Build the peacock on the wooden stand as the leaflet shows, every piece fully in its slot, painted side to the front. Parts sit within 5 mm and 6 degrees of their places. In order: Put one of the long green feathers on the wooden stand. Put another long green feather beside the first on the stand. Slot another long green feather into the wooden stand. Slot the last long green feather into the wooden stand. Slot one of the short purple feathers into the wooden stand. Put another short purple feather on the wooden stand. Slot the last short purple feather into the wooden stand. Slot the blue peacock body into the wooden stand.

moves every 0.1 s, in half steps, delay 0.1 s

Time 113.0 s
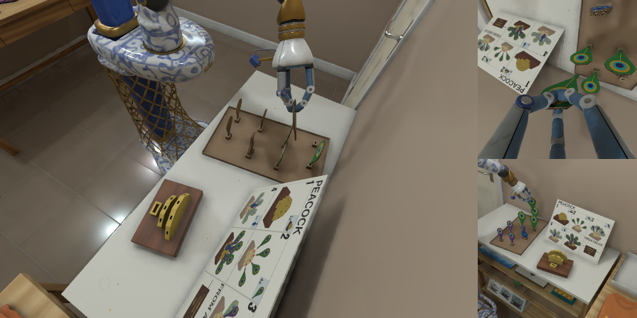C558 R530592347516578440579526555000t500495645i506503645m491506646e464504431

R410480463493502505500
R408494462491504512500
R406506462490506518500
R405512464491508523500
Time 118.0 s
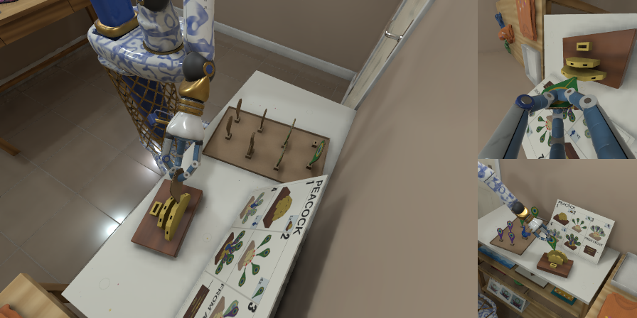C558 R465616311479563425569564534000t500495645i506503645m491506646e475518413

R500500500
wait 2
Rt500523484i471484474m531481474
Rt500508495i489494493m512493493
Rt500499500i501500500m499500500
Rt500499500i501501500
Rt500499499i501501499m499501499
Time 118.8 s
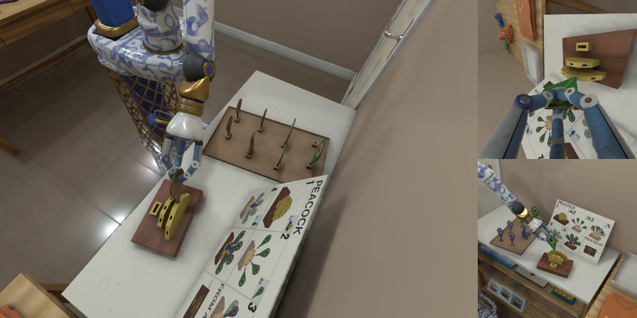C558 R465616311479563425569564534002t500493646i507503646m489507647e475518413

Rt500499499i501501499
Rt500494500i504503500m497502500
Rt500488501i510506501m491505500
Rt500482501i514509501m486508500
Rt500487501m490505500
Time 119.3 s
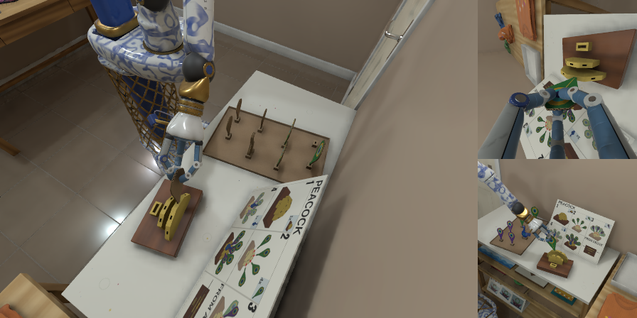C558 R465616311479563425569564534013t500486646i512506646m486509647e475518413

Rm495502500
hold
hold
hold
hold
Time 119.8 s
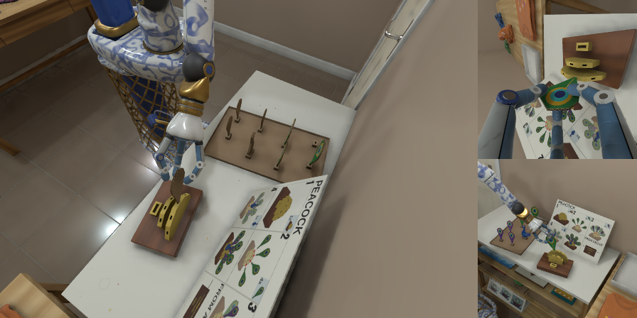C558 R465616311479563425569564534038t500473647i523513646m476514647e475518413

R501496504
R504490511
R510480522
R515474534502500498500
R535472540505498495500
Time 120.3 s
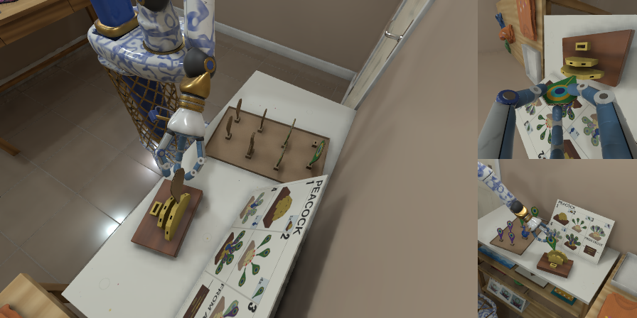C558 R466614313479563425569564534038t500473647i523513646m476514647e475516416

R553476542508496489500
R571486541513494484500
R584494540516494481500
R591500542517492477500
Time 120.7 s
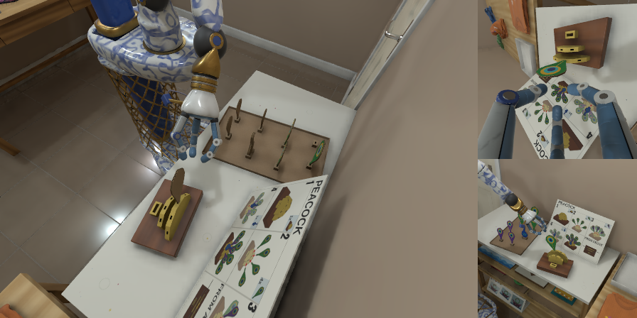C558 R479609324488570430573554541038t500473647i523513646m476514647e469509424

R595502544519492475500
R595504546519492477500
R593506546519492479500
R595510546515494487500
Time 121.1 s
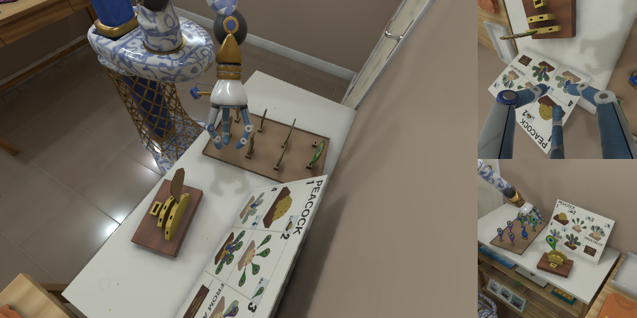C558 R497610332502578438578538550038t500473647i523513646m476514647e465507423

R594516548509496496500
R595522553502502509500
R593528554496506520500
R591532552493508525500
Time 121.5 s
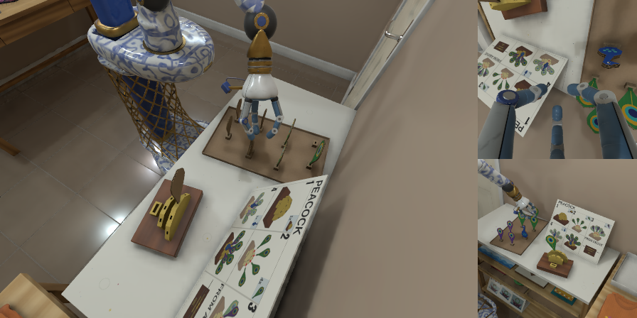C558 R521614345502582443578535553038t500473647i523513646m476514647e476513424

R584532548490508527500
R566528536491506523500
R546526524495504515500
R525520509496502507500
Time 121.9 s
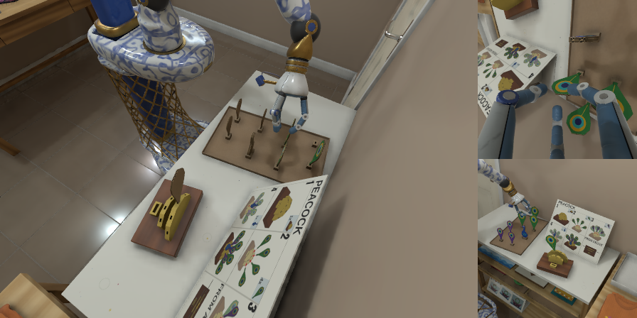C558 R535619353486578439573550547038t500473647i523513646m476514647e489523426

R510512500497500504500
hold
R498500498
hold
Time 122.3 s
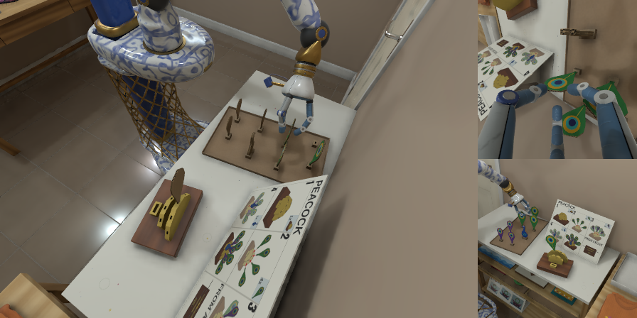C558 R539622354482576438571554545038t500473647i523513646m476514647e493527427

hold
R500500500
hold
R500500498t500503500i498499500m502499500
R502506492500502500500t500506500i496498500m504498500
R501514484m504498500
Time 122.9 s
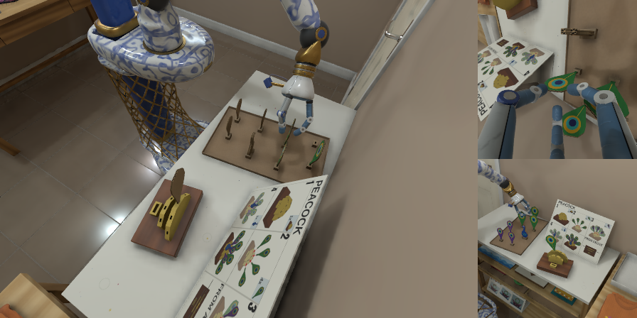C558 R539623354482576438572554545034t500476647i522513646m478513647e494528426

R499524477500502500500t500506500i496498500m504498500
R497528475t500506500i496497500m504498500
R495528476t500506500i496497500m504498500
R492526478t500506500i496497500m504497500
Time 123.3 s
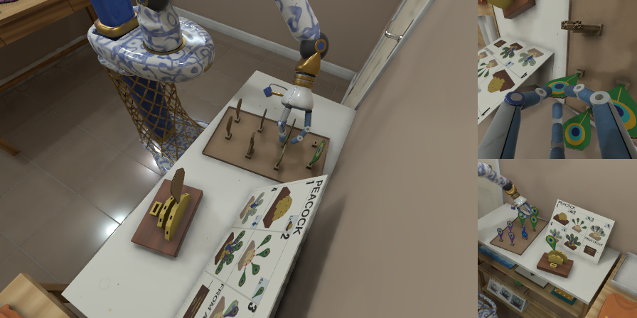C558 R538629348481576438572554544021t500484647i517510647m482510647e496533423

R492522482t500506500i496498500m504497500
R494516489t500506500i496498500m504497500
R497508495t500506500i495498500m505498500
Rt500506500i495497500m505498500
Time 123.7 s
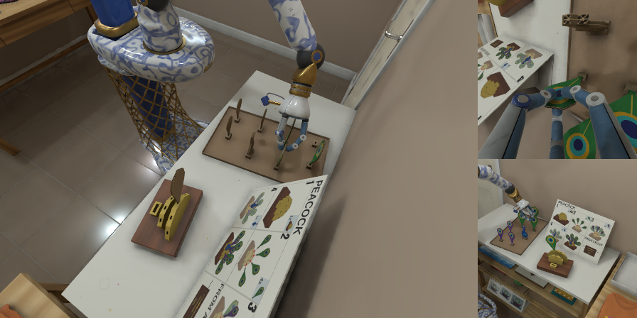C558 R537632346481576438572554544011t500490647i513507647m486508647e496535421

Rt500505500i495497500m505498500
Rt500501500i495497500m500500499
Rt500500499i495497500
Rt500503499i498499499m503498499
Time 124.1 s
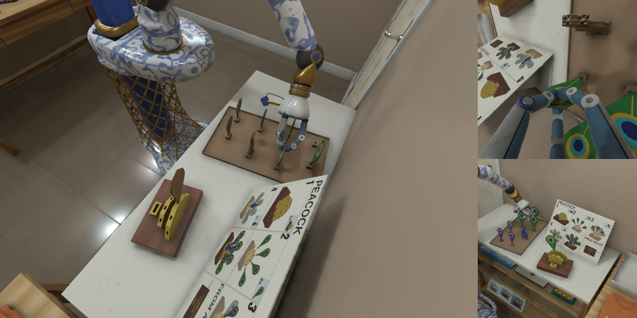C558 R537632346481576438572554544004t500493648i508505648m488507647e496535421

Rt500516491i484491488m519489489
Rt500527482i470483473m532481475
Rt500534473i463479460m539477461
R500496500t500532474i464479462m538477462
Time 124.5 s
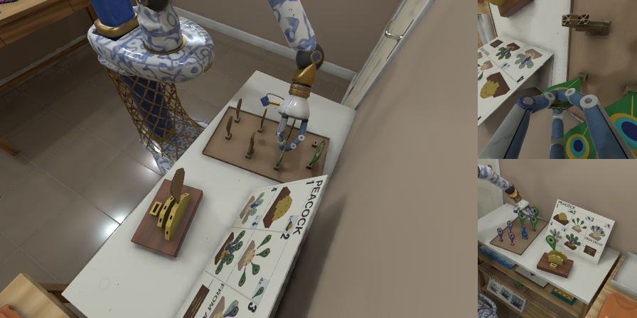C558 R537632346481576438572554544000t500496646i506504646m491506646e496535421

R500490500
R500486500
R500482500
R500478500
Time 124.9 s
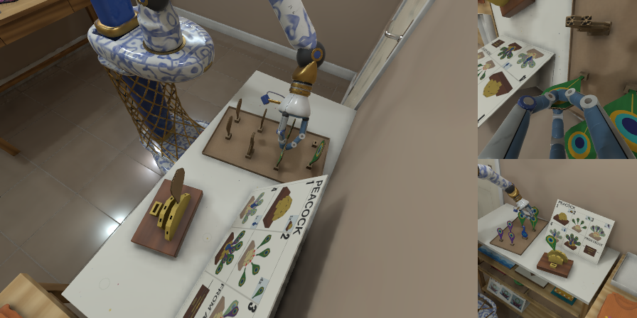C558 R537630346481576438572554544000t500497646i506504646m491507646e496534421

R500476500
R498476500
R498476498
R500478498
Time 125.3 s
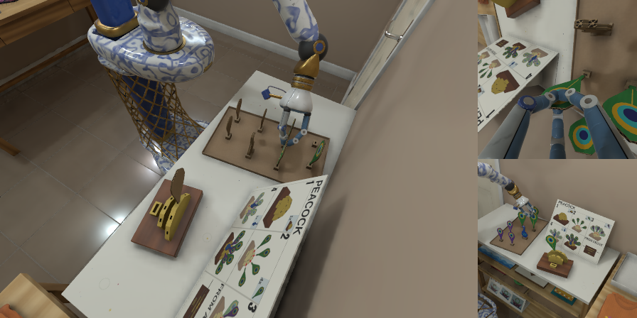C558 R537624345482576438572553544000t500497646i506504646m491507646e493530422

R502484500
hold
R500498500
hold
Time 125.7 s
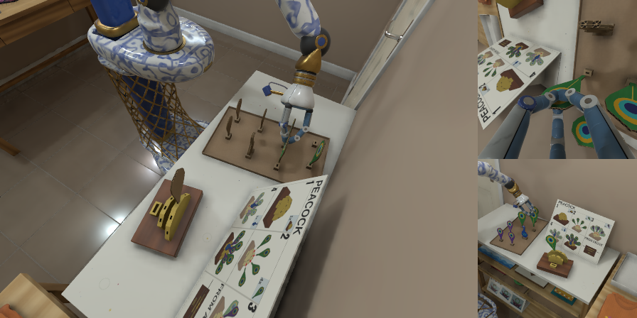C558 R537622345481576438572554544000t500497646i506504646m491507646e493530422

hold
R491494494500500498500
R482488486501500496500
R465478474502498492500
R449474463502496488500
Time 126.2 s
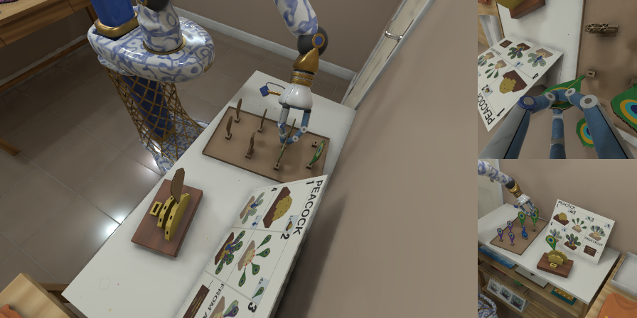C558 R533620342484577438573551545000t500497646i506504646m491507646e489526421

R432470453505496487500
R423470447505494485500m537477463
R418472444504494482500
R418472444504496482500
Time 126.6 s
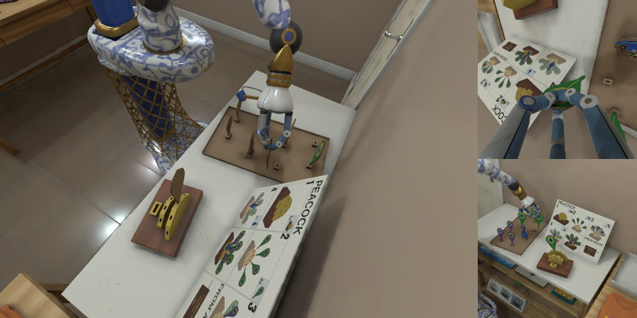C558 R517614331496580440577541549000t500497646i506504646m491507646e476516417

R418474444506496483500
R418474442506494483500
R418474442505496487500
R418478442508498491500
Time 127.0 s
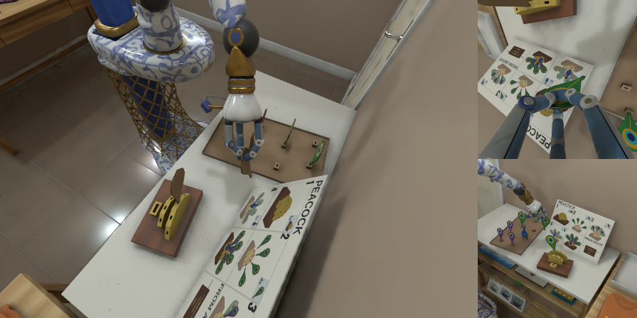C558 R500608319507582443579530553000t500497646i506504646m491507646e459511410

R421482439511500498500
R421484437512500502500
R423488437513502507500
R423488437514502509500
